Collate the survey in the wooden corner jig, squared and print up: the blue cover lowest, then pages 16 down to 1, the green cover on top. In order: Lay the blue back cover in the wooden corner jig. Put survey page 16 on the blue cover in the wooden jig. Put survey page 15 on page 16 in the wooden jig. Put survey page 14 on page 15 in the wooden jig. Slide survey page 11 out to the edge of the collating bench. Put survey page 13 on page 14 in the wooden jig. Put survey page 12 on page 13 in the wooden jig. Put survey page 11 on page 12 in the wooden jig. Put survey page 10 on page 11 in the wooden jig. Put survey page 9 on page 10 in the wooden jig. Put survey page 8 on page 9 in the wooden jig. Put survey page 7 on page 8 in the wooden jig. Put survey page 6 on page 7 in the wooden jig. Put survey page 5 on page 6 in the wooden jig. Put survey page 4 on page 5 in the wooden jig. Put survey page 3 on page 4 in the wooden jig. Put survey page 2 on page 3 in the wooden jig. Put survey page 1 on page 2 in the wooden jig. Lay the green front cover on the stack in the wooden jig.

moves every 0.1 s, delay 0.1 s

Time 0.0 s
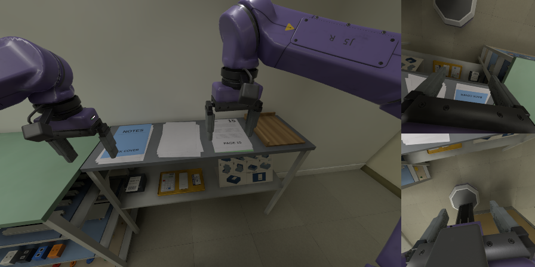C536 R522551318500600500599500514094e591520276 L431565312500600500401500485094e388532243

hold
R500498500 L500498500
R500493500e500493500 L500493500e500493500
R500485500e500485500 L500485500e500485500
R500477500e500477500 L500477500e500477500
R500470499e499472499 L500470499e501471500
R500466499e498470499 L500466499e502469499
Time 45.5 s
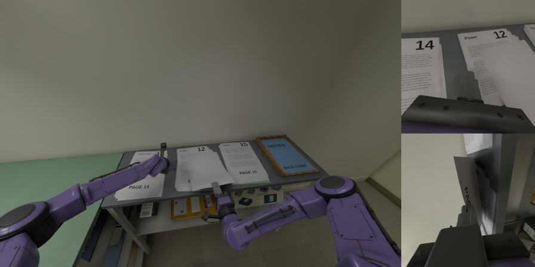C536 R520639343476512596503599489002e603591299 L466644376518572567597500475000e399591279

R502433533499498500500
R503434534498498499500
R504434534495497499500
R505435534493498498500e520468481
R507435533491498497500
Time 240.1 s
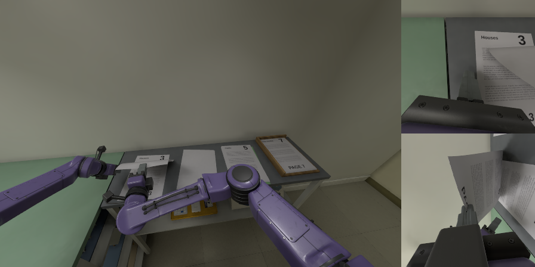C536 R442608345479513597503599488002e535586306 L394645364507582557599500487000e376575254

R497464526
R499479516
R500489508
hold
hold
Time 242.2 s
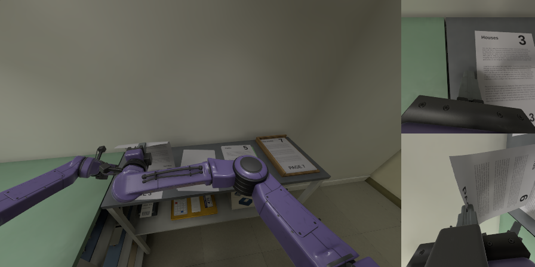C536 R444589353482518597507598482002e538579307 L394645364507582557599500487000e376575254

R559467500489523466500
R562475502489520461500e505441489
R563482505488513458500e515452492
R563487507487507456500e522458493
R562491509485501456500
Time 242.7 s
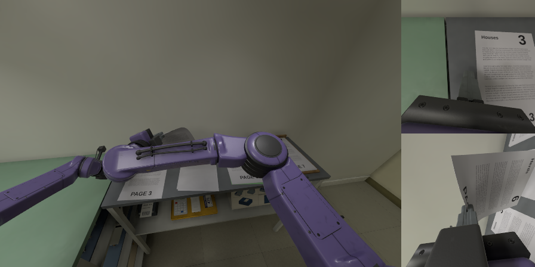C536 R466577354516532593543583464002e540557305 L394645364507582557599500487000e376575254

R561493510484498456500
R558495510483495456500
R557497510482492456500
R556498510481490457500
R556498510480489458500e539481493
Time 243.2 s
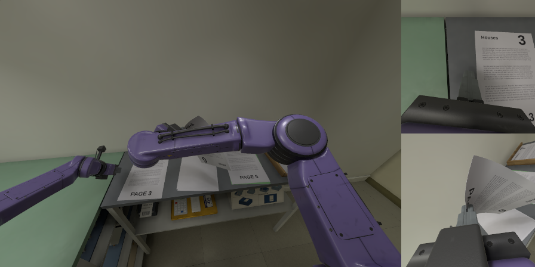C536 R488575357532536588582536455002e552544303 L394645364507582557599500487000e376575254

R555498510480489459500e538483492
R554498510480488459500e538485491
R553499510479486459500
R553499510479486459500
R554499510479485460500
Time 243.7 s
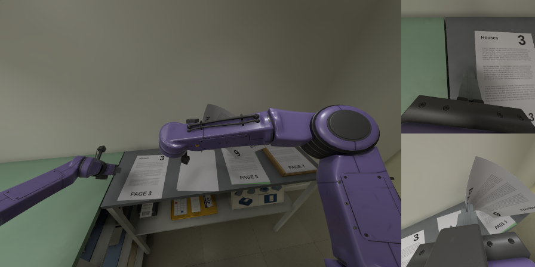C536 R509574362539539583592476469002e567537300 L394645364507582557599500487000e376575254

R555500511479486460500
R556500511479486460500
R558501512480486459500e528481475
R560502514480486459500e521474469
R564502515481487458500e513470465
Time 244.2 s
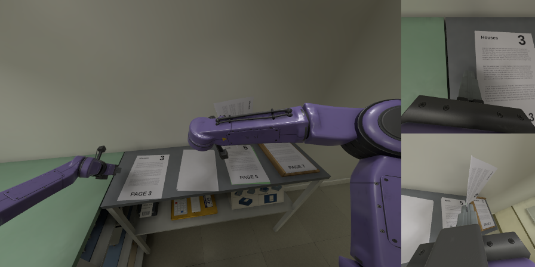C536 R531574366544539581567426499002e581531293 L394645364507582557599500487000e376575254

R567504517484489458500e501467463
R569505519488491459500e485465464
R570508522496496463500e472471474
R570510524506499467500e461481488
R568512527516501474500e463496506
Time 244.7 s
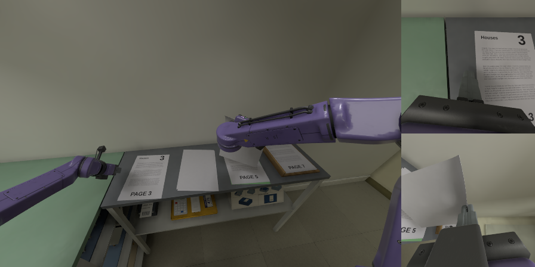C536 R557577374553527581519404519002e581519281 L394645364507582557599500487000e376575254

R566512530522499479500e471510520
R564512531523495485500e488518526
R563511532521491490500e504522526
R562509531517486493500e520522522
R562507531513483496500e532522516
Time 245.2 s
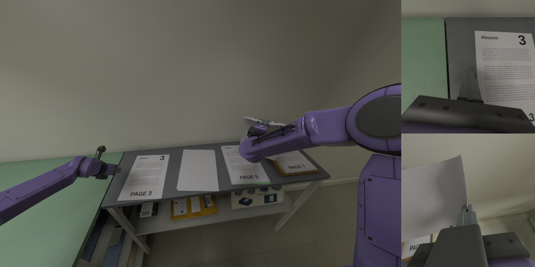C536 R583581385552492585494400494002e573521285 L394645364507582557599500487000e376575253

R561506531509480497500e541522509
R561506531506478498500e547523504
R561505530504477499500e551525500
R562504530502476500500
R562504530501476500500
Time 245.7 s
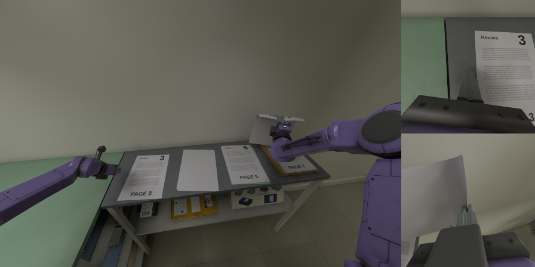C536 R606583398529480594494402481002e587530290 L394645364507582557599500487000e376575254

R563504530500477500500
R563503529500479500500
R563505527499481500500
R557513517497486500500
R548524504495491500500
